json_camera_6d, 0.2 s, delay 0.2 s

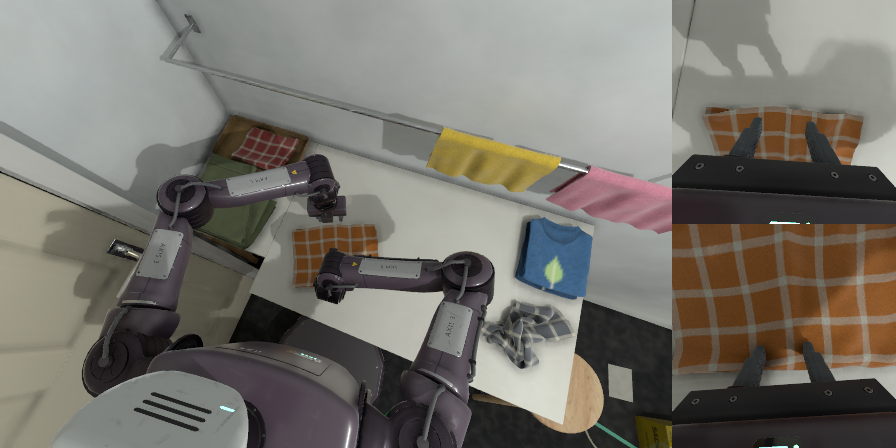R 2 177 970, 7 7 100, 99 -8 -6, 48. L -17 -20 971, 9 32 94, 100 -3 -8, 55. Base. Camera 988, -9 -32 -94
{"right": {"position": [0.002, 0.177, 0.970], "rotation": [-0.078, -0.994, 0.074, 0.995, -0.082, -0.064], "gripper": 0.048}, "left": {"position": [-0.017, -0.020, 0.971], "rotation": [-0.005, -0.946, 0.324, 0.996, -0.033, -0.081], "gripper": 0.055}, "base": [0.000, 0.000, 0.000]}

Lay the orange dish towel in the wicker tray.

{"right": {"position": [0.003, 0.178, 0.973], "rotation": [-0.078, -0.994, 0.075, 0.995, -0.082, -0.063], "gripper": 0.038}, "left": {"position": [-0.017, -0.021, 0.971], "rotation": [-0.005, -0.946, 0.324, 0.996, -0.033, -0.081], "gripper": 0.055}, "base": [0.000, 0.000, 0.000]}
